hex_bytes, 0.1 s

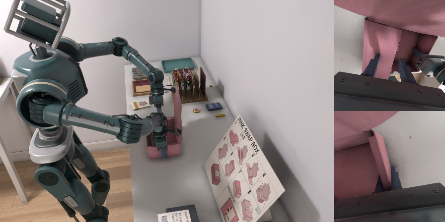R -70 1011 1123, 8 100 0, 9 0 -100, 9. L -86 916 1290, 3 95 -32, 8 -33 -94, 46. Base. Camera 1027, -3 56 83, 100 6 0

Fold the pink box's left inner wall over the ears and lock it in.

800800800800800800F377FE7E882F8157F97FD95F800800800
